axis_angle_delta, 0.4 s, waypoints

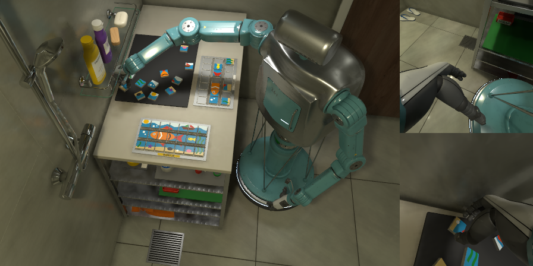R 588 -608 844, 0 0 -100, 27 -96 0, 45, tips 15 17 125, 21 77 126, 4 76 125. L 213 190 472, -42 -51 -75, -87 -3 50, 96, tips 15 12 123, 21 -106 124, 4 -106 125. Base. Camera 954 572 2219, -31 -44 -84, -82 57 0

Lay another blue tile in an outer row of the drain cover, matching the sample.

right position: 0.0 -0.1 -0.5; rotation: 0.33 -0.10 0.94 0.3; gripper: 4.7; thumb: 0.0 -0.2 0.0; index: 0.0 0.1 0.0; middle: 0.0 0.2 0.0
left position: 0.0 0.0 0.0
base: 0.0 0.0 0.0
